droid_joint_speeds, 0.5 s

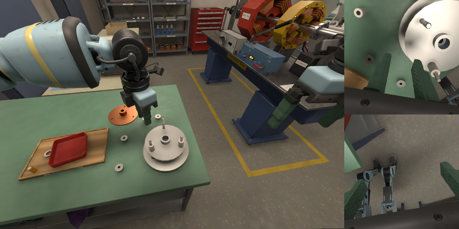R joints 130 64 -74 122 -68 111 -117, 376 -300 231, -1 0 -100, 0 -100 0, 110. L joints 131 25 -96 98 -76 88 19, 485 79 144, 0 0 -100, -80 -60 0, 32. Torso joints 419. Base. Camera 189 -2 449, 71 -2 -70, -3 -100 0

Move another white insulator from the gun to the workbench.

[0.00, 0.00, 0.00, 0.00, 0.00, 0.00, 0.00, 0.00, 0.04, 0.00, 0.06, 0.43, 0.04, -0.05, 0.43, 0.71, 0.000, 0.000, 0.000, 0.000]
